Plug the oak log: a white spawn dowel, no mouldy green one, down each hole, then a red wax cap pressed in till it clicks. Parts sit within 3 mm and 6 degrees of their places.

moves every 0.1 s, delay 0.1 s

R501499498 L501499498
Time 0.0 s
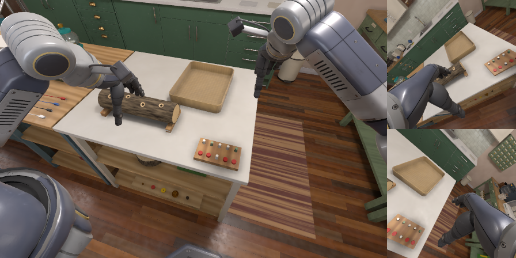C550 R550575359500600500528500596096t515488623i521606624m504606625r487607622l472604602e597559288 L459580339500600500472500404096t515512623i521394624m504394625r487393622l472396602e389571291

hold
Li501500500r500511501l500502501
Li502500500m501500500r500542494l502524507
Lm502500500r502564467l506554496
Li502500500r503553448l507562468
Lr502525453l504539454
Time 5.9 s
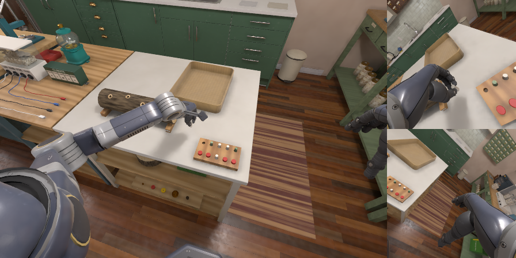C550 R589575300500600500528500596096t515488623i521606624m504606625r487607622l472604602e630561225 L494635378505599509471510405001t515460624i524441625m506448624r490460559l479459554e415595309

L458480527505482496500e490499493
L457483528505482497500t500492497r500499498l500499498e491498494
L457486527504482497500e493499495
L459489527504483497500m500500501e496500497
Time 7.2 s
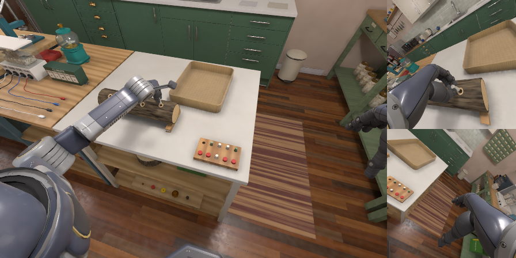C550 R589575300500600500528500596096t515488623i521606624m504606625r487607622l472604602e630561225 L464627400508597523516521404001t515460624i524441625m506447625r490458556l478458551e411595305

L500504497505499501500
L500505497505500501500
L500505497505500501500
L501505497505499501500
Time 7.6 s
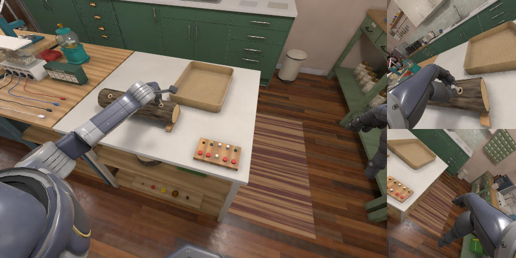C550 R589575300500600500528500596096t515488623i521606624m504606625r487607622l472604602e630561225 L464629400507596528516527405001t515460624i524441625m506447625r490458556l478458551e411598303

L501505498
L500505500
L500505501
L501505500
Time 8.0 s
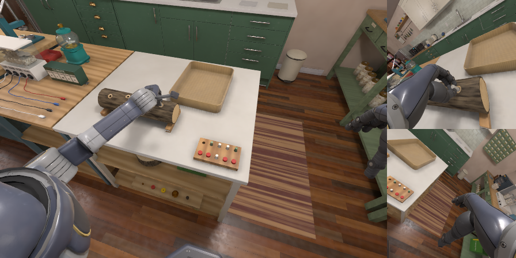C550 R589575300500600500528500596096t515488623i521606624m504606625r487607622l472604602e630561225 L464632400505594533517531407001t515460624i524441625m506447625r490458556l478458551e412601301

L500505500
L500504500t501493498i498509497r500499500
L500505500
L500504500
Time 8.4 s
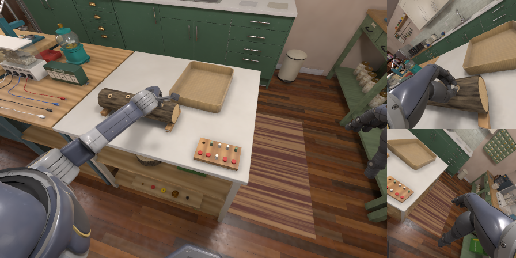C550 R589575300500600500528500596096t515488623i521606624m504606625r487607622l472604602e630561225 L464634401506594533517531407001t515460624i524441625m506447625r490457556l478458551e412602301

hold
L500500499
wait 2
Lt501495499i499505499
Lt500499500i500501500
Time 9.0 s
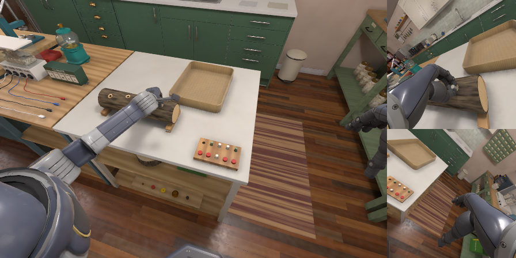C550 R589575300500600500528500596096t515488623i521606624m504606625r487607622l472604602e630561225 L464635401506594532517531407001t515460624i524441625m506447625r490457556l478458551e413602301

Lt500501500i500499500m500499500
Lt500503500i500498500m500497500
Lt500504500i500497500m500496500
Lt500507500i500494499m500490500r500501501l500501501
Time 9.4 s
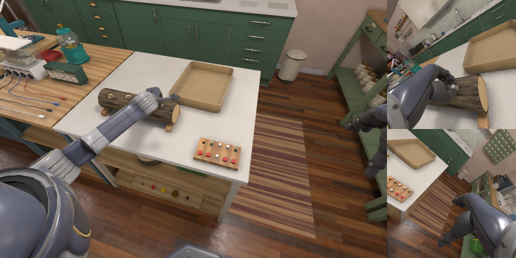C550 R589575300500600500528500596096t515488623i521606624m504606625r487607622l472604602e630561225 L464635401506594532517531406006t515463624i525437626m506445625r490457556l478458551e413602301

Lt500512500i500488499m500483500r500500503l500500503
Li499490500m500483500r500501504l500501504
Li499497500m500492500r500503504l501503504
Lt500503500i499503500m500500501r500502506l501502505
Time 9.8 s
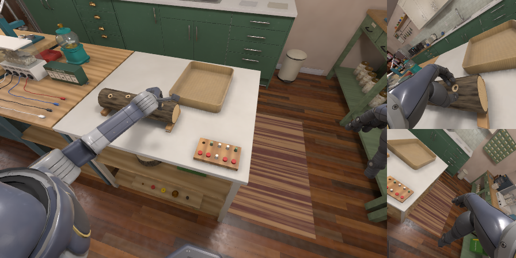C550 R589575300500600500528500596096t515488623i521606624m504606625r487607622l472604602e630561225 L464635401506594532517531406030t515473624i524427625m506429625r490458559l478459554e413602301

L499498498i500504500
L499494497
L503491494500502500500r500500502l500500502e496494501
L512489488498506501500
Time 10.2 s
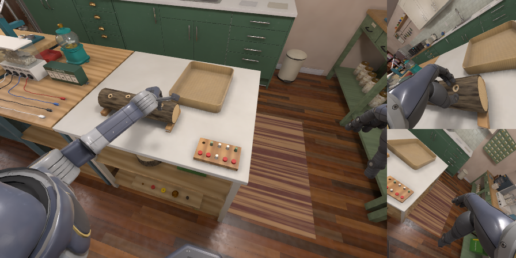C550 R589575300500600500528500596096t515488623i521606624m504606625r487607622l472604602e630561225 L465634400506594532517531406029t515475624i524431625m506431626r490460564l478461559e412602300

L523490481497510502500
L536495475495515503500r500500501l501500500e500492508
L544499472494517504500e504491512
L547502472494517504500e508492514
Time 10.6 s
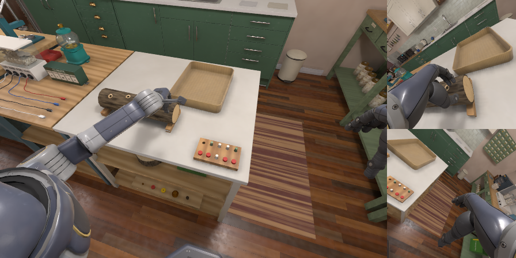C550 R589575300500600500528500596096t515488623i521606624m504606625r487607622l472604602e630561225 L479631390507597525495525403029t515475624i524431625m506431626r490460566l479461560e411598303

L548506472494518504500e512493515
L548507473495518504500e514494516
L547509473495518504500e517494517
L546510473494517504500e520494518
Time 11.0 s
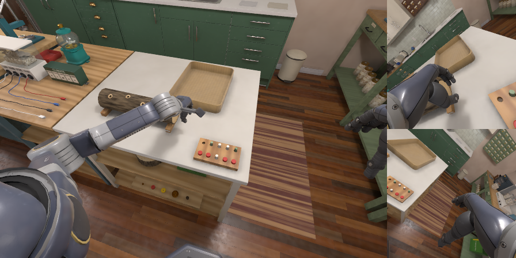C550 R589575300500600500528500596096t515488623i521606624m504606625r487607622l472604602e630561225 L500634377506599515468516407029t515475624i524431625m506431626r490460566l479461560e417595310

L546512473494517504500e523494518
L546514474494518503500e526496517
L545516476494517503500e528497515
L540518478495515503500e528498513
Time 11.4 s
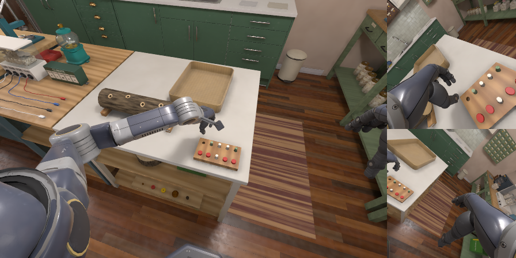C550 R589575300500600500528500596096t515488623i521606624m504606625r487607622l472604602e630561225 L518640367503600505446506416029t515475624i524431625m506431626r490460566l479461560e425593316

L532519482496513502500
L520519488498507501500
L510515493
L503507496500501500500
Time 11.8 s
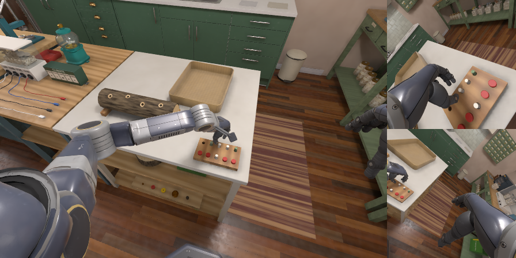C550 R589575300500600500528500596096t515488623i521606624m504606625r487607622l472604602e630561225 L530649360500600500434500425029t515475624i524431625m506431626r490460566l479461560e436595319

hold
hold
L498508500t500498500i500502500m500504499
L498516500t500496500i500505500m500506499
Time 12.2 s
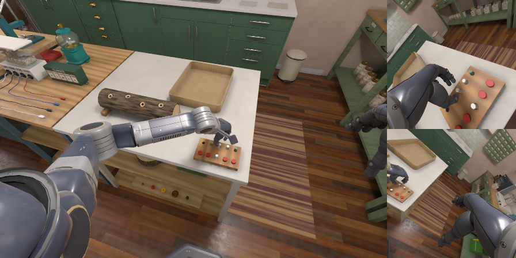C550 R589575300500600500528500596096t515488623i521606624m504606625r487607622l472604602e630561225 L531650360500600500434500425029t515475624i524431625m506431626r490460566l479461560e437595319

L498516500t500496500
L499511499t500496500i500505500m500505500
L499505499t500496500i500505500m500504500
L499501499t500496500i500505500m500504500
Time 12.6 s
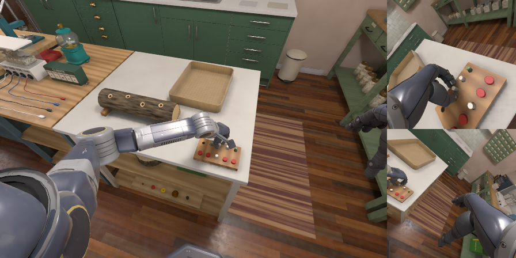C550 R589575300500600500528500596096t515488623i521606624m504606625r487607622l472604602e630561225 L530656360500600500434500425018t515470624i524437625m506438625r490460566l479461560e437598318

Lt500496500i500505500m500504500
Lt500496500i500505500m500504500
Lt500496500i500505500m500504500
Lt500496500i500505500m500504500
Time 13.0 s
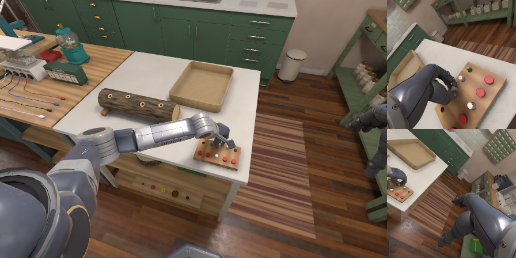C550 R589575300500600500528500596096t515488623i521606624m504606625r487607622l472604602e630561225 L530656360500600500434500425008t515466624i524443626m506443625r490460566l479461560e437598318

Lt500501500i500501500m500504500
L499498499m500504500
L499491499t501497499i499503499m501500500
L498483500t501490498i499505499m500501499r500500499l500500499e498490505
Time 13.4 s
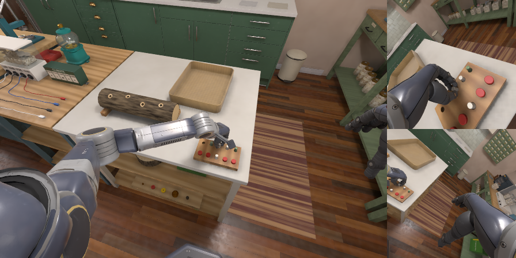C550 R589575300500600500528500596096t515488623i521606624m504606625r487607622l472604602e630561225 L530656360500600500434500425006t515467625i524444626m506447625r490460566l479461560e437598318

L492478502501499499500t501486496i498507498m500502498r500500497l500500497e493488505
L484477505501497499500t501488497l501500497
L471478509502492497500i498508497m500505498r500500497
L462479513504487495500r500500497l501499497
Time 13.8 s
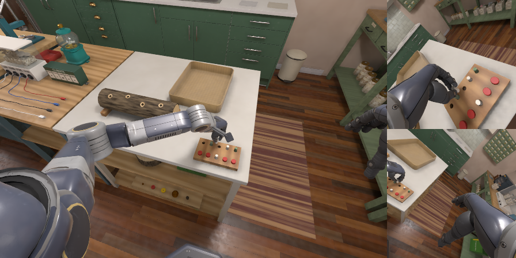C550 R589575300500600500528500596096t515488623i521606624m504606625r487607622l472604602e630561225 L524645362502600502438503421003t514463624i524444626m506446625r490460563l479461557e430594317

L457482515506485494500
L456484515506485493500t502488496i498509497r500500497e469507478
L455486515505485493500t502486495m499505497r500499497l500500498e472506477
L455487516505485494500m499506497l500500498e476509475
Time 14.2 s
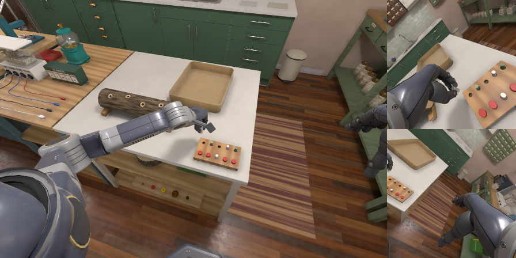C550 R589575300500600500528500596096t515488623i521606624m504606625r487607622l472604602e630561225 L508639369510599511456514411003t514463624i524445626m506446625r490460560l479460554e420597310

L456489516506485494500t502486495r500499497l500500498e481511474
L456490516506484494500i497509496l500499498e484510475
L455491516505484494500i497510496r500499498e487510475
L455491516505485494500e489510476
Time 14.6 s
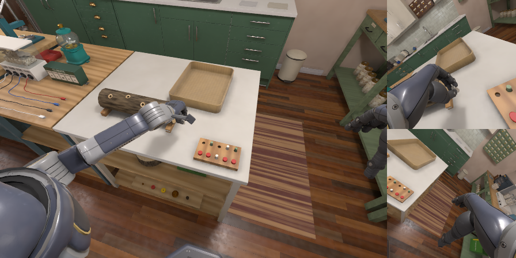C550 R589575300500600500528500596096t515488623i521606624m504606625r487607622l472604602e630561225 L486634378516596523483526405001t515462624i524445626m506448624r490459557l478459552e409603296

L456492516506485494500e492511477
L456493517506485494500m500503498r499499499l500499499e495511479
L456494517506485494500e498510482
L455495517506484494500e500510484
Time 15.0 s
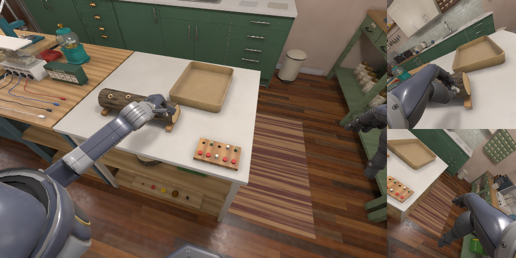C550 R589575300500600500528500596096t515488623i521606624m504606625r487607622l472604602e630561225 L469631385518592534505533406001t515462624i524445626m506448624r490458556l478458551e406606288

L456496518505484494500
L457497518505485494500
L460498517506486494500
L465501516505488495500e506506497
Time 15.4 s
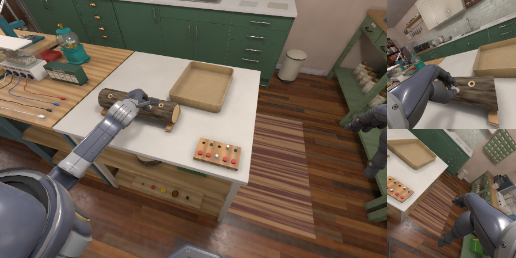C550 R589575300500600500528500596096t515488623i521606624m504606625r487607622l472604602e630561225 L450629394518587545530539413001t515462624i524445626m506448624r490458556l478458551e407610283

L475504514503492497500e503501502
L485505511502496499500
L493503506
hold
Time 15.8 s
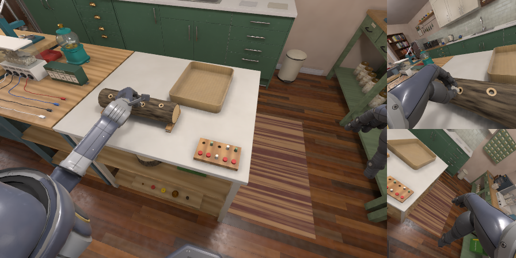C550 R589575300500600500528500596096t515488623i521606624m504606625r487607622l472604602e630561225 L440631401516585551540541418001t515462624i524445626m506448624r490458556l478458551e409612282

L500499498500500500500
L500499498
L500500499
L500502500502500499500
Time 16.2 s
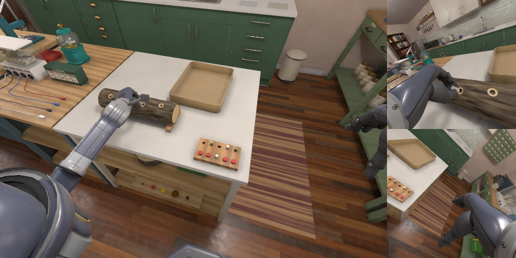C550 R589575300500600500528500596096t515488623i521606624m504606625r487607622l472604602e630561225 L440631401516585550540541418001t515462624i524445626m506448624r490458556l478458551e409612282

L501504500504500498500
L501505500506500498500
L501504500506500499500
L500504501
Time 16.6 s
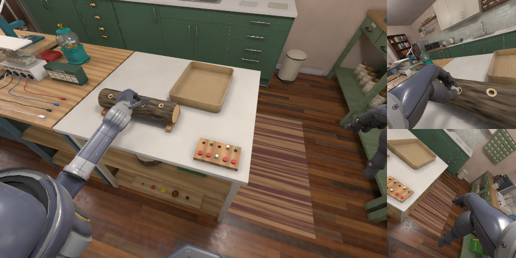C550 R589575300500600500528500596096t515488623i521606624m504606625r487607622l472604602e630561225 L441633401519580556541546421001t515462624i524445626m506448624r490458556l478458551e412616279

L500503501
L501503501
L501503501t501488496i497512496m500503499r500499500
L500503502
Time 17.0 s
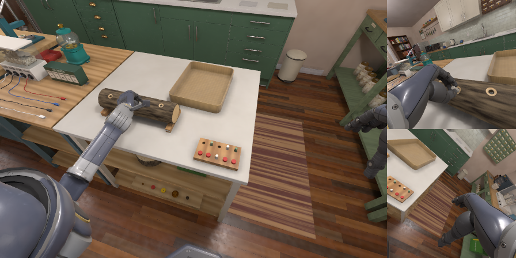C550 R589575300500600500528500596096t515488623i521606624m504606625r487607622l472604602e630561225 L441634402518580557541547421001t515462624i524445626m506447624r490458556l478458551e413617279

L501504502
L501504501
L501504501
L500503501
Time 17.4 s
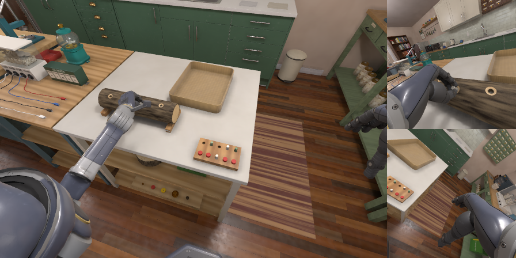C550 R589575300500600500528500596096t515488623i521606624m504606625r487607622l472604602e630561225 L442636403518580557541547421001t514462624i524445626m505447625r490457556l478458550e414617280

L500503501
hold
hold
hold
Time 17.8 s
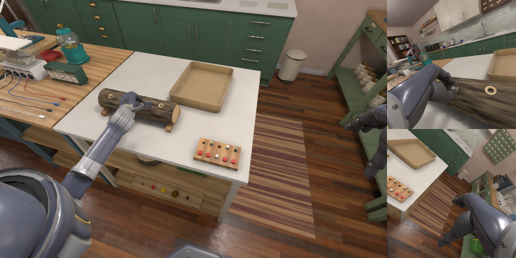C550 R589575300500600500528500596096t515488623i521606624m504606625r487607622l472604602e630561225 L442637404518580557541547421001t514462624i524445626m505447625r490457556l478458550e415617280

Lt501494498i499506498m500502499
Lt500501500i500501500m500501500
Lt500502500i500498500m500498500
Lt500503500i500497500m500497500
Lt500503500i500496500m500495500
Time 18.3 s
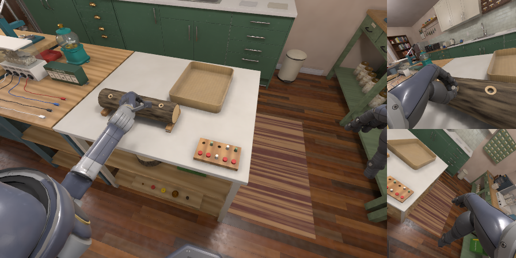C550 R589575300500600500528500596096t515488623i521606624m504606625r487607622l472604602e630561225 L442637404518580557541546421004t514464624i525443627m505446625r490457556l478458550e415617280

Lt500507500i500489499m500490500r500501502l500501501
Lt501510500i498486498m500485500r500503503l501502505
Li499491498m501489500r500501505l500502504
Li499497500m501494501r500501503l501502506
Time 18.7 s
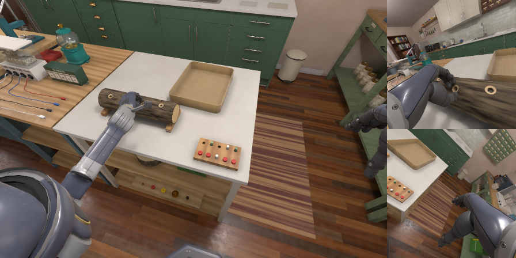C550 R589575300500600500528500596096t515488623i521606624m504606625r487607622l472604602e630561225 L442637404518580557541546421024t514472624i524431625m505434625r490459558l478460553e415617280

Lr500499505
L500497498r500501505l501501504
L499495496i500501500r500501505
L502493491499502500500e492496497
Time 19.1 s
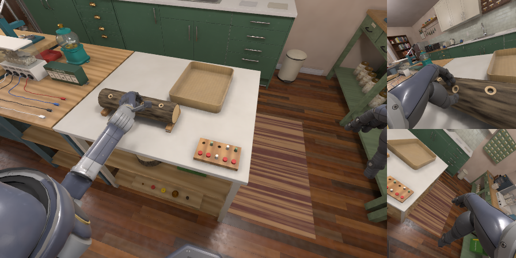C550 R589575300500600500528500596096t515488623i521606624m504606625r487607622l472604602e630561225 L442637404519580557541546421029t515475624i524431626m506431626r490459564l479461558e415617280

L510491484498506502500e486492495
L521492478496510505500
L531495474495513507500
L537498472494515507500
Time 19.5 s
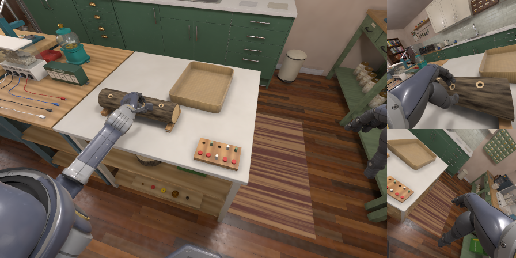C550 R589575300500600500528500596096t515488623i521606624m504606625r487607622l472604602e630561225 L450634395520584550527545415029t515475624i524431626m506431626r490460566l479461559e409614278

L540500473493515507500e486486506
L541502473493515507500e487484511
L541503474494516507500e491485513
L540503474494516507500e494486516
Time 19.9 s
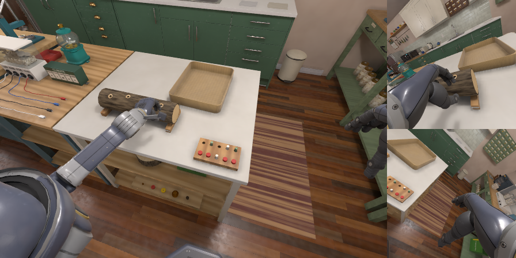C550 R589575300500600500528500596096t515488623i521606624m504606625r487607622l472604602e630561225 L466634384521590539505538408029t515475624i524431626m506431626r490460566l479461559e405610280

L540503474494515507500e497486520
L541504474494515507500e501486523
L542505475494516507500e504486526
L541506475494516507500e508487528
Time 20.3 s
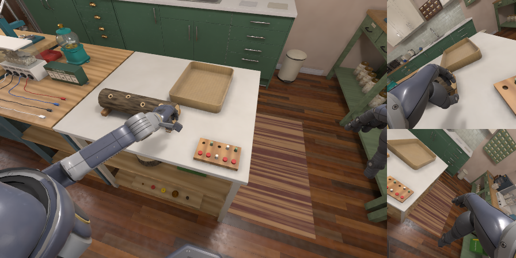C550 R589575300500600500528500596096t515488623i521606624m504606625r487607622l472604602e630561225 L484637372518595526479529407029t515475624i524431626m506431626r490460566l479461559e404604287

L541506475493515507500e512488530
L541506475493515507500e516489531
L541507475494515507500e520489531
L542508475494515507500e524489531
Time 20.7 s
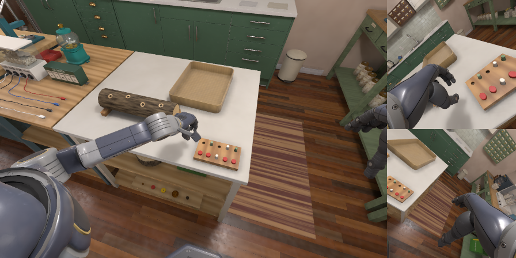C550 R589575300500600500528500596096t515488623i521606624m504606625r487607622l472604602e630561225 L502640361512599512455516412029t515475624i524431626m506431626r490460566l479461559e409599300

L542510476494515507500e528490530
L539511477495515506500e530492526
L535511479495513505500
L528511483496509504500
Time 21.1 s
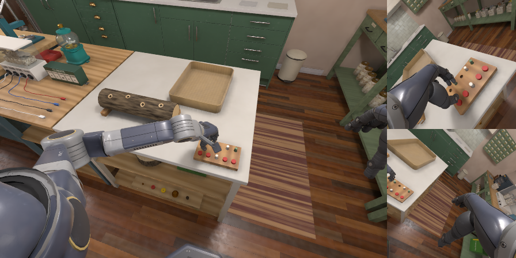C550 R589575300500600500528500596096t515488623i521606624m504606625r487607622l472604602e630561225 L519645350503600503435504424029t515475624i524431626m506431626r490460566l479461559e421595313

L519512488
L510510492
hold
hold
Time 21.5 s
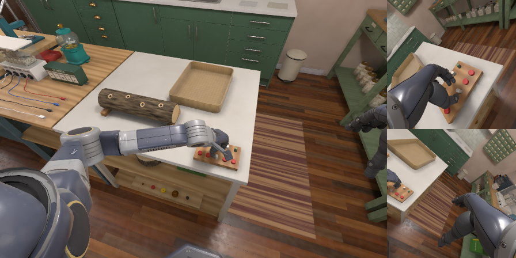C550 R589575300500600500528500596096t515488623i521606624m504606625r487607622l472604602e630561225 L526649345500600500431500428029t515475624i524431626m506431626r490460566l479461559e429596316

hold
hold
L499508500t500497501i500505500m500505500
L499517500i500506500
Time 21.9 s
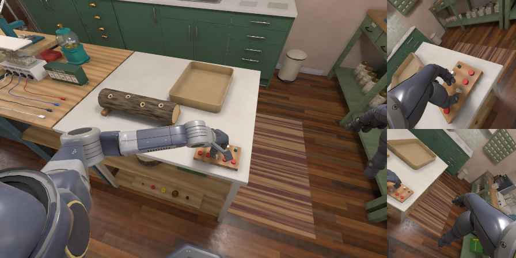C550 R589575300500600500528500596096t515488623i521606624m504606625r487607622l472604602e630561225 L526651345500600500431500428028t515475624i524432626m506432626r490460566l479461559e429597316

L498516499t500496501i500506500m500506500
L498511499t500494500i500506500m500506500e501502499
L499506499t500494500i500506500m500506500
Lt500493500i500506500m500506500
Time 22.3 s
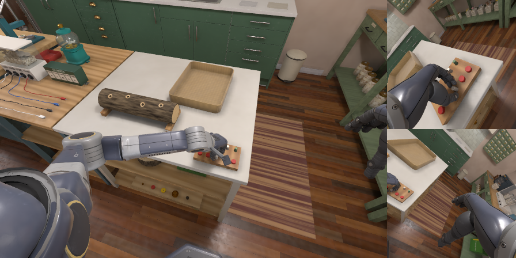C550 R589575300500600500528500596096t515488623i521606624m504606625r487607622l472604602e630561225 L526656345500600500431500428014t515469625i524440626m506440626r490460566l479461559e429599314

Lt500494500i500507500m500506500
L499499500t500494500i500507500m500506500
Lt500497499i500506499m500506499
Lt500493497i499503498m500503498
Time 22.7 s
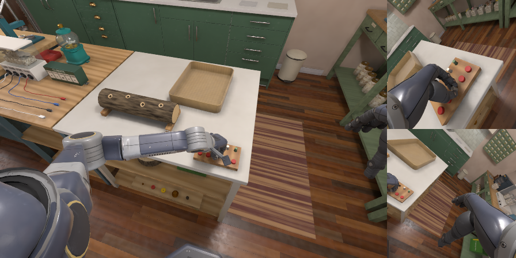C550 R589575300500600500528500596096t515488623i521606624m504606625r487607622l472604602e630561225 L526656346500600500431500428005t515465626i524446626m507445626r490460566l479461559e429599315

Lt501487495i498504497m499504496r500500497l500499498
L499498499t502482493i498505497m499505496l501500497
L499490499t502484495m499506497r500500497
L498482500t501486495i499508497m500507497r500500497l501499497
